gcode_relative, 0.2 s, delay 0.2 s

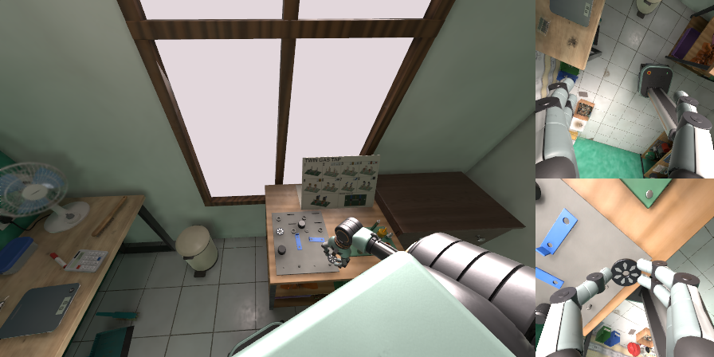R 265 -415 67, -2 -1 -100, -94 -34 2, 31, tips 0 -24 145, 12 24 147, -12 24 147. L 388 453 521, 1 -1 -100, 0 -100 1, 126, tips 0 75 145, 12 -74 147, -12 -74 147. Base. Head -26 46. Camera 124 -34 862, 63 -30 -72, -43 -90 0

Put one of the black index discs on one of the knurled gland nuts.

T1 G91 G1 X22.2 Y-44.3 Z22.5 A0.1 B0.5 C-1.4 S16.9
T2 G91 G1 X0.6 Y-0.3 Z-0.1
